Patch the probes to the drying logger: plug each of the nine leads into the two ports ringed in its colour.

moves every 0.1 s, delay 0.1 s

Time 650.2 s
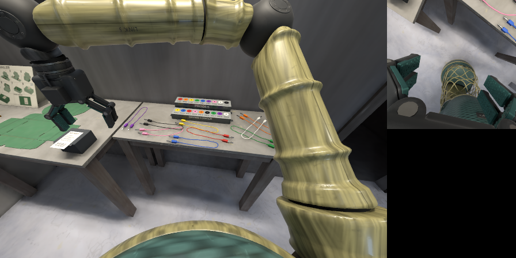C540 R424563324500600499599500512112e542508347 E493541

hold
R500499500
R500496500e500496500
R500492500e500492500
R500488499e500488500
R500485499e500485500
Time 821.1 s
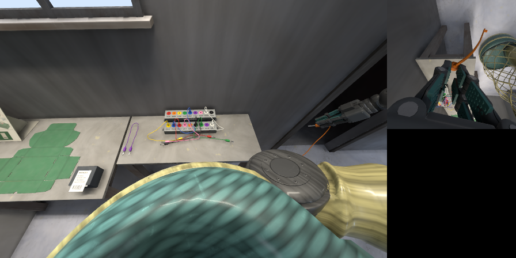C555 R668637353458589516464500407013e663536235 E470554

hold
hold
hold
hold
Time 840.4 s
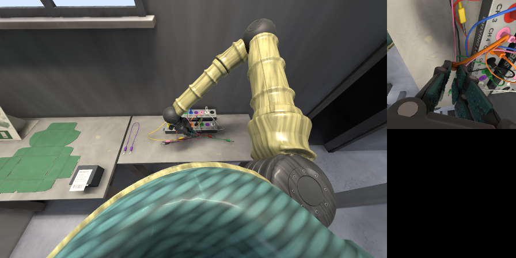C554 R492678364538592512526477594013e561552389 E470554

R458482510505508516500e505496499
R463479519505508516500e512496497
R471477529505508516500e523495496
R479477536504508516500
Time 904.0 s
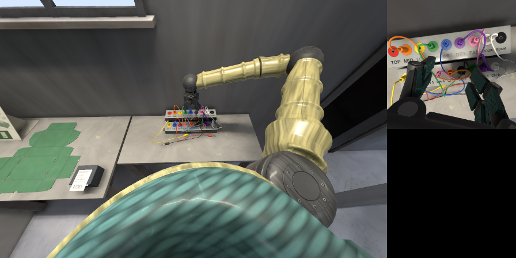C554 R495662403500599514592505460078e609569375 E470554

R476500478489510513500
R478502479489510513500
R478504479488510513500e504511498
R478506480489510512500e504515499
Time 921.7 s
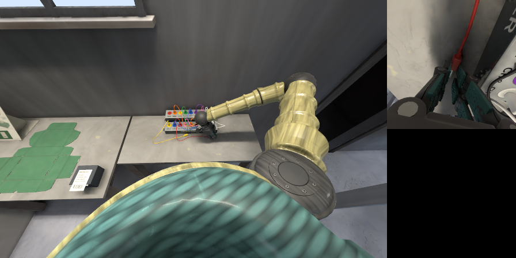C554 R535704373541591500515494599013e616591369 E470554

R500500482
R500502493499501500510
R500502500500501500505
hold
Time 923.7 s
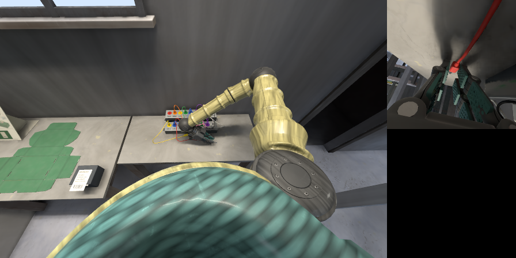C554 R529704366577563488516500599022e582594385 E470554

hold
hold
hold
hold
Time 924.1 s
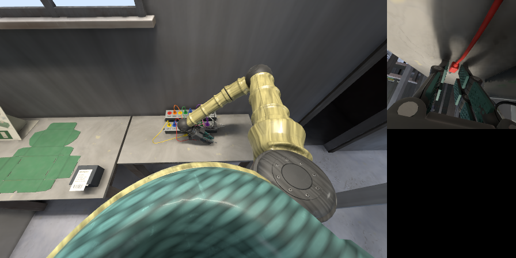C554 R529704366578561487516501599023e577592387 E470554

hold
R500502499501500500490
R500502499501500500490
R500502500500500501479
hold
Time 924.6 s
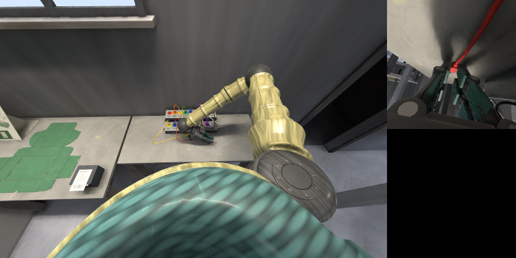C554 R529704366578561487516500599014e576592387 E470554

hold
hold
R497493500501500501500e497490502
R492479499502501503500e492471505
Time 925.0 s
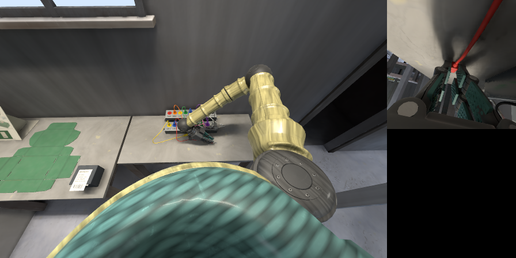C554 R529704366578561487517500599013e577592387 E470554

R482469497505503506500e490458506
R470467494508506510500e493466503
R461472493510508512500
R458479494510509513500
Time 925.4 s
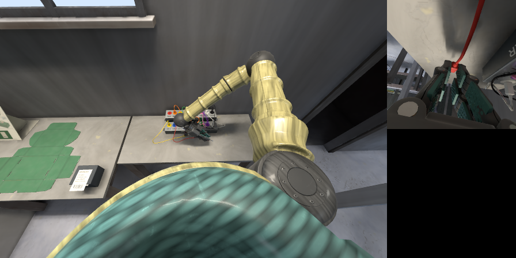C554 R519691365570571489522493597013e574578389 E470554

R456484495510509514500
R455487494510509514500
R454488493511509514500
R453490493511508514500e488501502
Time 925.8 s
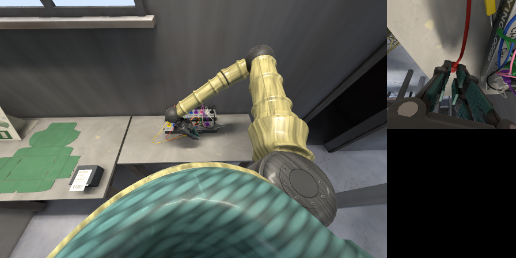C554 R500685362553584493537484591013e570573389 E470554

R454490496510508514500
R454489499510508514500
R455487502511508514500
R456485505511508514500e490496502
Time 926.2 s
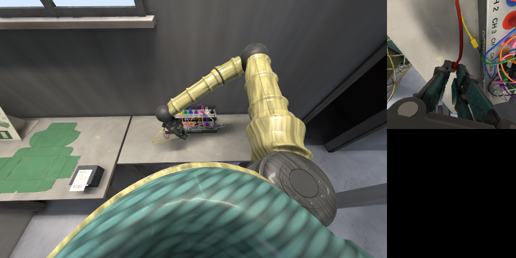C554 R480680361535594502552479583013e564572390 E470554

R459482511511509514500e494495501
R464480518511509514500e497493500
R471478525511508514500e507493499
R478475533511508514500e516490498
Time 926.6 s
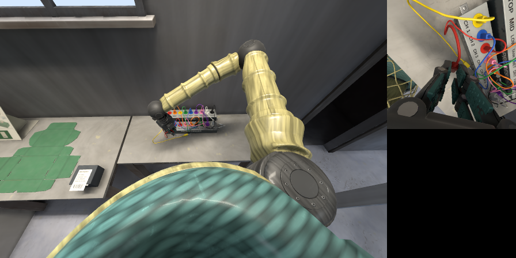C554 R464672367517597515566478572013e560569391 E470554

R484478536511508514500e519493497
R487480539511508514500e520497496
R490486543511508514500e520501496
R493491545511508514500e520505496
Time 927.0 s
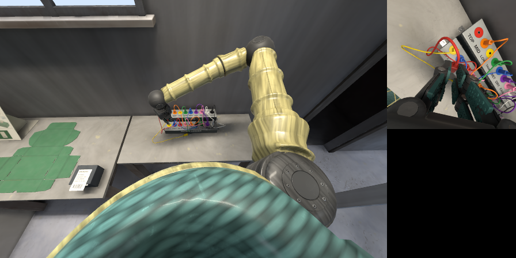C554 R457662383500596529578482559013e567565390 E470554

R495495546511508514500e520508496
R498501546512508514500
R499509546512508514500
R499520543511508513500
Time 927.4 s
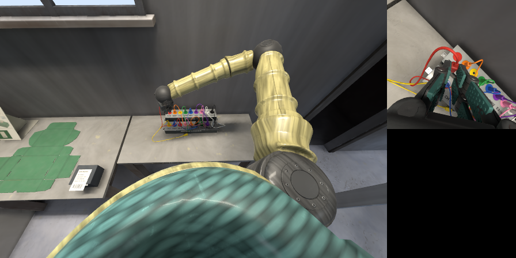C554 R455661403485588545588491547013e575568388 E470554

R500528532510507512500
R500531518508505509500
R500525507505503505500e503524499
Re502515499
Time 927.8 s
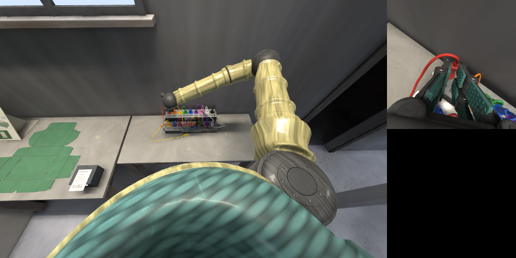C554 R454673415477579557593499538013e578577388 E470554

R501503500
hold
R500501499
hold
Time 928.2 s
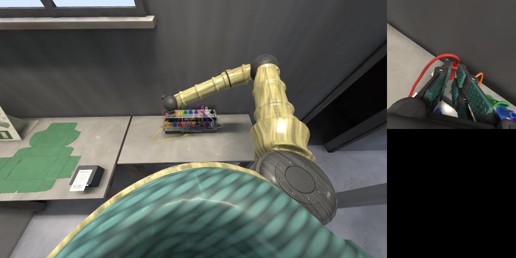C554 R455675415477578558593500537013e578582387 E470554

R500501500
R500505500
R500510501501500499500
R500513501
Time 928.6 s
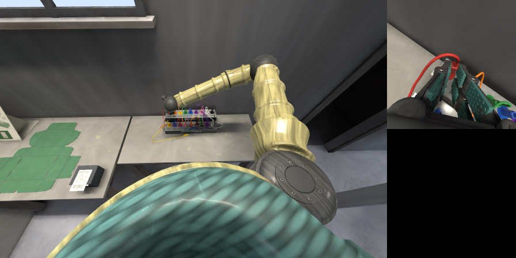C554 R455677415477578558593499537013e578582388 E470554

R499512500
R499507499
hold
hold
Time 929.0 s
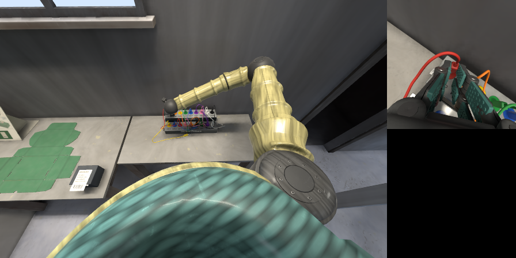C554 R455681416478578559593498537013e576584388 E470554

R500500500493500497500
R500500500487500494500
R500500500484501493500e493490502
R500500499484501493500
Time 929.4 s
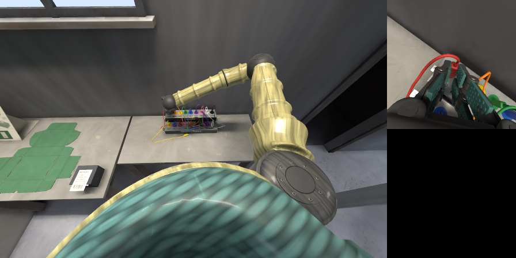C554 R455681416482585549593498537013e575581388 E470554

R500500499483500494500
R500502499485500494500
R500507500490500496500
R500513500
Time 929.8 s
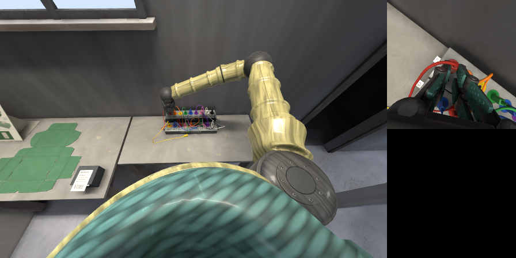C554 R454682416490595529593499537014e571579389 E470554

R500520499498500499500
R500522500
R500517500
hold
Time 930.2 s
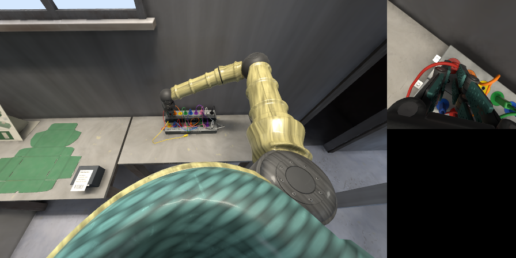C554 R454686416490595529593499537014e569581390 E470554

hold
R500506500
R500501500497500499510
R500500500498500499500
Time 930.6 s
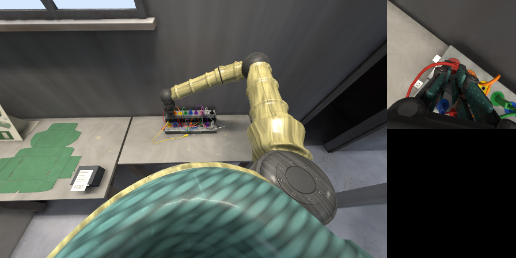C554 R454686416490595529593499537013e569580390 E470554

hold
hold
R500498498
R504496490
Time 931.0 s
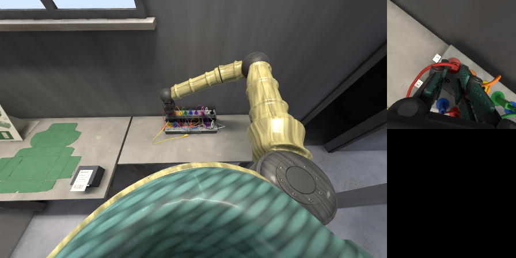C554 R454686416491596527593499537023e569580390 E470554

R507492482
R507480482
R505468486e512486498
R503463489e513485497
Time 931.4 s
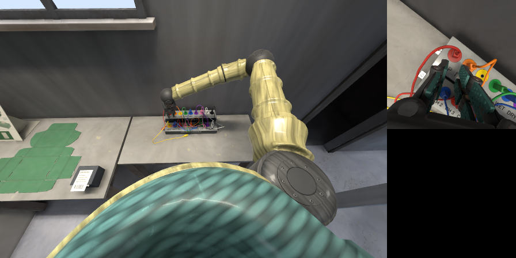C554 R457680410490596528593499537023e572577389 E470554

R503464490499499499540
R504471492498496496540
R505479491497492494540
R507485488496488492531
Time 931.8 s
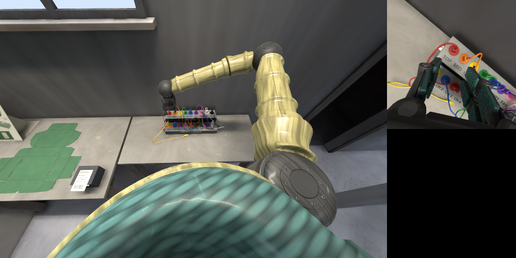C554 R459666406492596525591496541061e576570388 E470554

R510488483495487490500e498491500
R511491480495486490500e497493500
R511496479495486490500e498492500
R511501480496486490500e494495501
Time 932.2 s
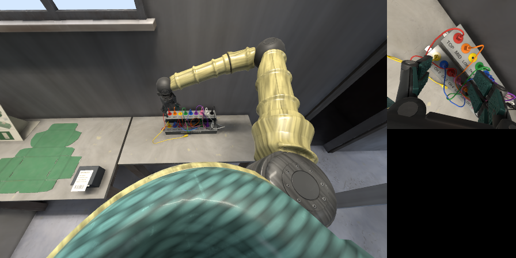C554 R463662398501598518580488559080e577566388 E470554

R511502481496486490500e494495501
R511506481495486490500e491498502
R511509481495486490500e491501502
R510509483495487490500
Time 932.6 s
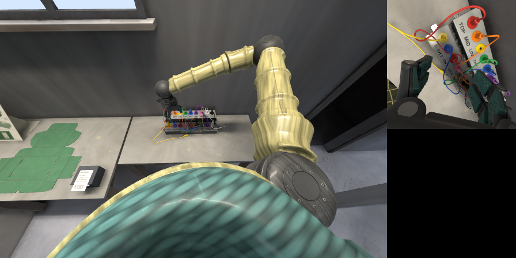C554 R468664390512598513563482576080e575565388 E470554

R509512483495487490500
R508512484495486490500
R508514485496486490500
R508515487496486490500
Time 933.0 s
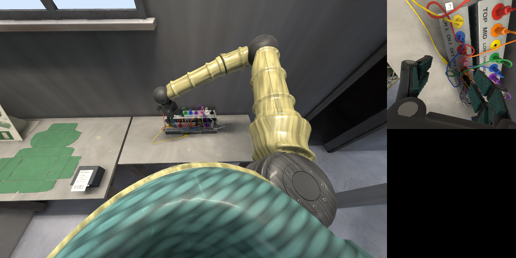C554 R472669383524597510543480588080e569564389 E470554

R507517488495486490500
R506518489495486490500e479510503
R505519490496487490500
R504519491496487490500
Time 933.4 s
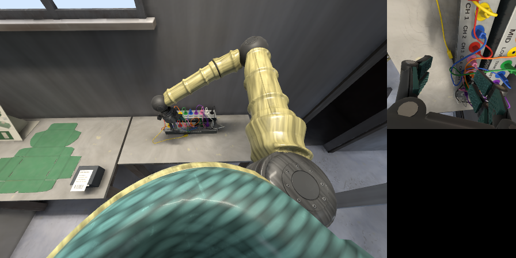C554 R476676378536593510520482596080e561565391 E470554

R503520492495486491500
R502522494495486491500
R502521496496487491500
R501520497497489492500
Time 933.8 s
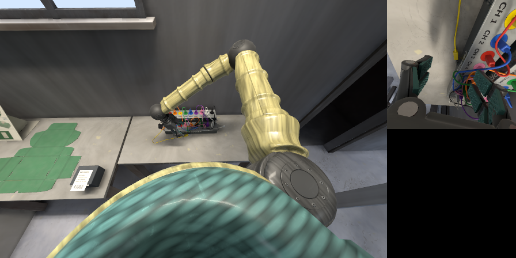C554 R477685375547588512497488599080e551569392 E470554

R499517499498492494500
R499509500499496497500
R500502500e500505500
hold
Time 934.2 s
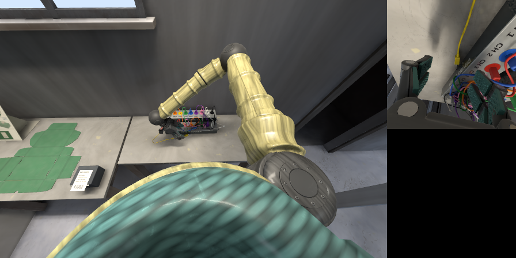C554 R477690375552584514487491599080e543572392 E470554

hold
R499500500500500500460
R499500499500500500460
R500500499500500500460
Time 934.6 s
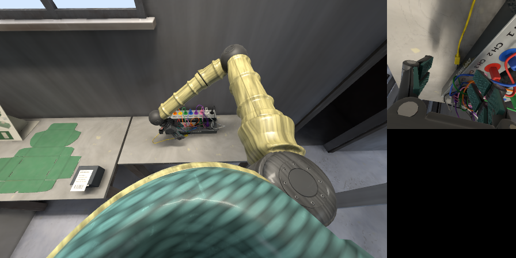C554 R477691375552584514487491599071e544574392 E470554

R500500500500500500460
R500500500500500500478
hold
hold
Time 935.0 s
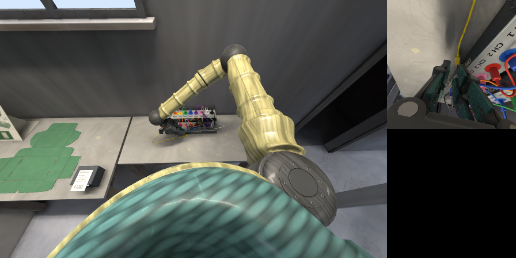C554 R477691375552584514487491599016e543574392 E470554

R501507502
R503517504499499500500
R503525505
R502528506499499500500
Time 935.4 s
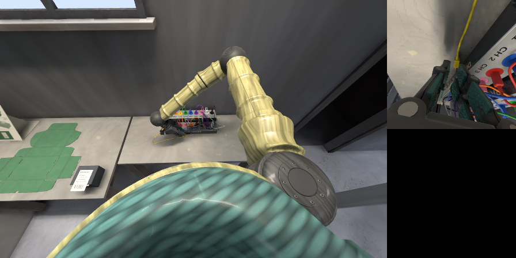C554 R478696376552585514486492599016e543575392 E470554

R501525504
R500517502500499500500e497514499
R499509500e501508500
R500505500
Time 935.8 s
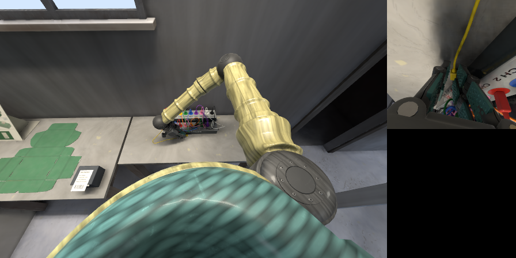C554 R478706377552584514485493599016e541582392 E470554

hold
hold
R500500499500500500484
hold
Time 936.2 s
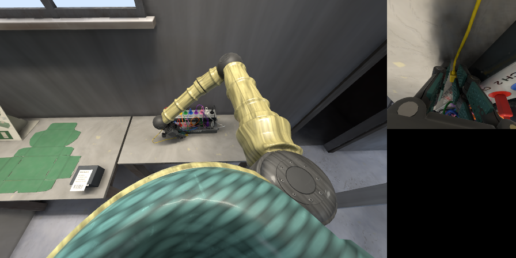C554 R478705377552585514485493599016e541582392 E470554

hold
hold
R498499498
R495498493
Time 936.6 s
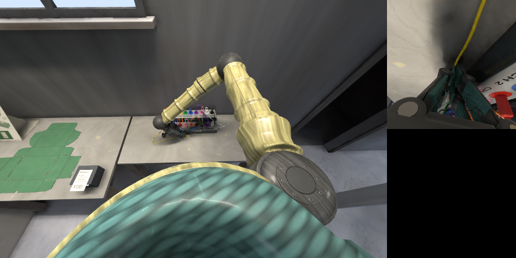C554 R478705377552585514485493599003e541582392 E470554

R494498488499502500500
R497498483498508500500
R501499481497513500500
R502500481497514500500
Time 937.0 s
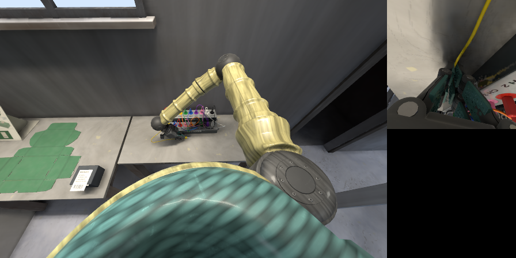C554 R477705372552585508493495600003e540582392 E470554

R502500481497515500500
R502500480497515500500
R501500484497512500500
R500500491498507500500
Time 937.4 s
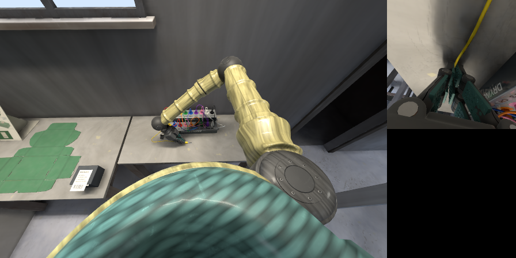C554 R478705363553585494514499599003e542585392 E470554

R500501498499502500519e504506499
Re502505499
hold
hold
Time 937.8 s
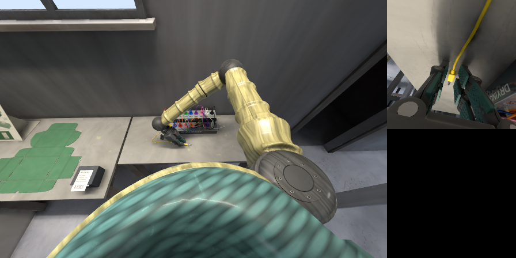C554 R478706362552585490518500598022e544588391 E470554

R500498500500500499538
R499493500500498495500
R499489500499497490500
R499486500498497487500
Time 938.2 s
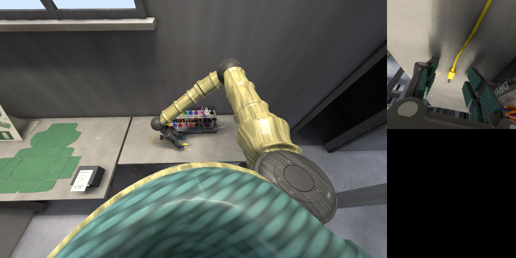C554 R477704362557582491516500599060e542588391 E470554

R501486500498496486500
R504487500499495485500
R506489500499496485500
R507491499499496485500
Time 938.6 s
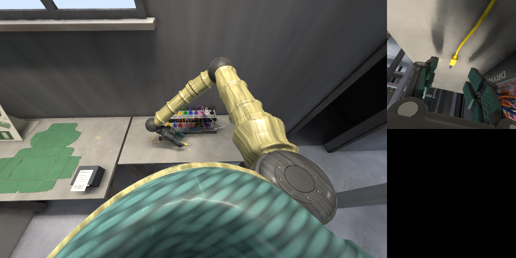C554 R479698362573568493510499600060e531586391 E470554

R507493499499496486500e471495496
R507495499499497489500e472489496
R505496500499498492500e481492497
R503498500e491499498
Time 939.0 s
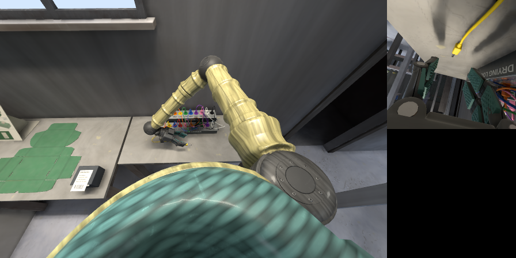C554 R482696362584553496505500600060e520584390 E470554

hold
hold
hold
R498513499500501498469e482501496
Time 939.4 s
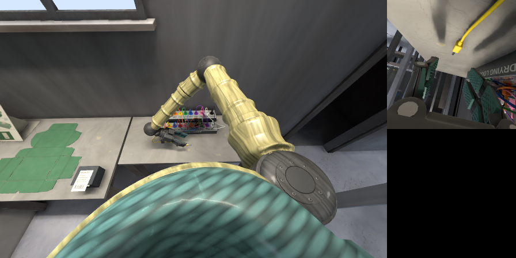C554 R482696362586552496504500600060e518584389 E470554

R498525500500503496500e472508493
R498524501500504496500e481515494
R499518501500503498500
R501511500500501499500
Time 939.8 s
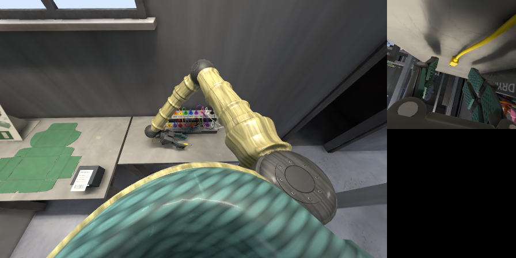C554 R482705362588547492509500600060e511587387 E470554

R501505499500500500500
R500502499
hold
hold
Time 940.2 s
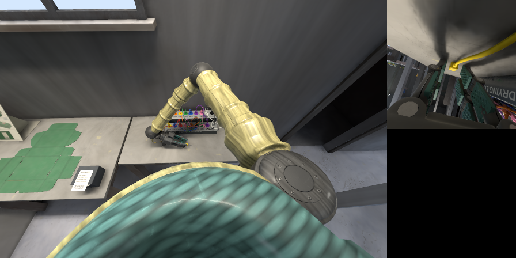C554 R482706362588546492509500600029e509589387 E470554

hold
hold
R501502501501500500490
R501502501501500500490
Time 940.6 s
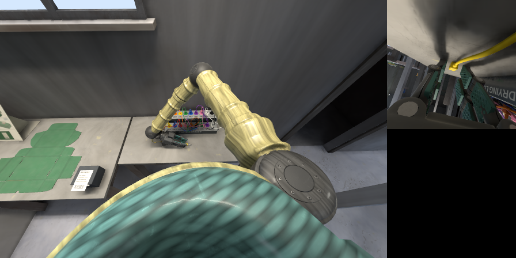C554 R482706362588546492509500600029e509589387 E470554

R501503501500500501474
hold
hold
hold
R501495501502501502500
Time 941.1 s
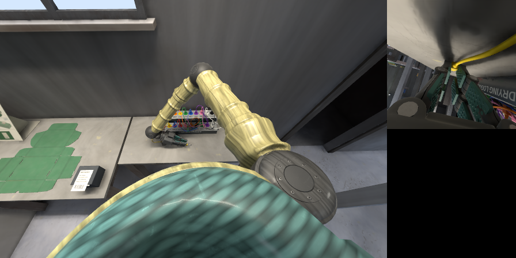C554 R482706362588546491509501600013e509589387 E470554

R501483502504502504500
R500473504506505506500
R499469504508508509500
R498470506510509511500
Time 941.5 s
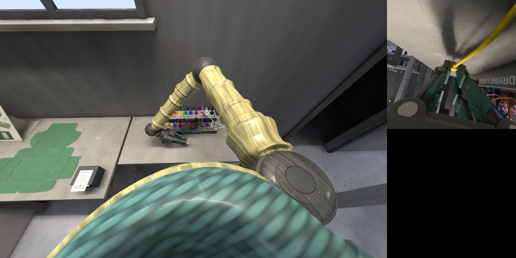C554 R482700363585552491513496599013e514583388 E470554

R498473509510510511500
R497474511510510511500
R496474511510510512500
R496475512510510512500
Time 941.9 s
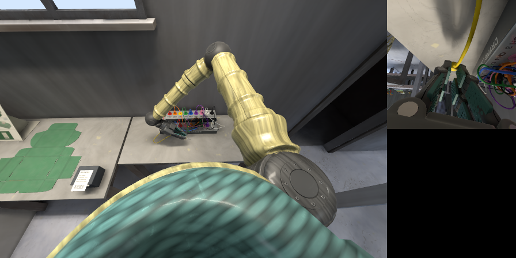C554 R481688367573567489529484594013e527569391 E470554

R496476513511510511500
R495477514511509511500
R495478515510509511500
R495479516510510512500
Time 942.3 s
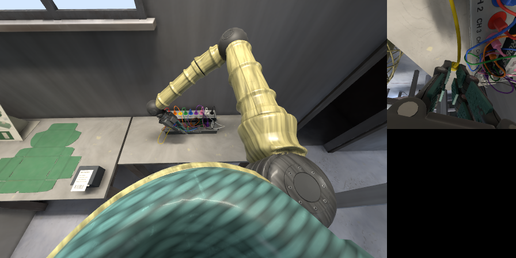C554 R479678373559580491545476586013e540558391 E470554

R495480517511510512500
R495482519511509512500
R495484519511509511500
R495485521511510512500
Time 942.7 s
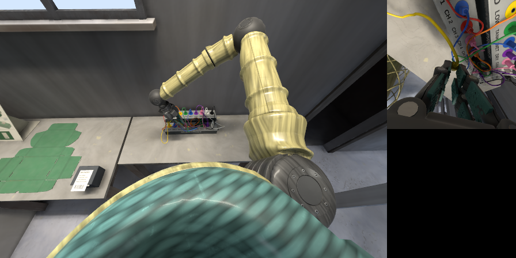C554 R477669380543590498562473574013e553551390 E470554

R496487521510509512500
R498489522511509511500
R498492524511510511500e526501496
R498495526511510512500e526504496
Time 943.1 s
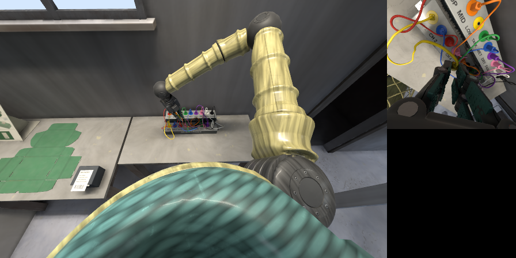C554 R475663390527596508576474559013e564547388 E470554

R499498526511509512500
R499500526511509512500
R499503525511509512500
R499507524511509512500
